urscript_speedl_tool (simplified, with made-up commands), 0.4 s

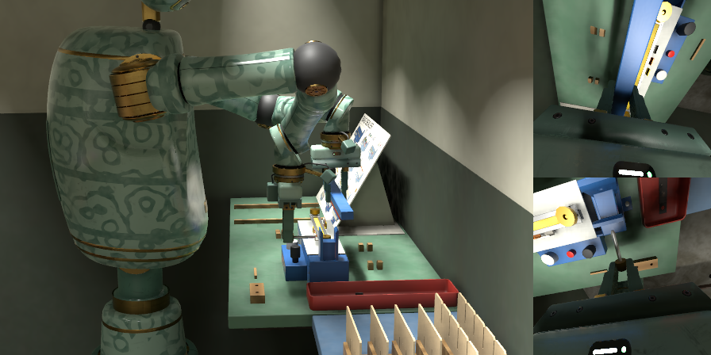R 38 488 1664, -3 100 0, 5 0 -100, 16. L 156 449 1850, 1 100 0, -100 1 -4, 25. Base. Camera 1425, 0 21 98, 100 1 0

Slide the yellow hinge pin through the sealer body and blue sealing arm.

right: speedl(in_tool([0.000, 0.000, -0.001, 0.00, 0.00, 0.00]), a=5)
right: rq_move(255)
left: speedl(in_tool([0.001, 0.078, 0.036, 0.00, -0.01, 0.00]), a=5)
left: rq_move(255)
set_base([0.000, 0.000, 0.000])
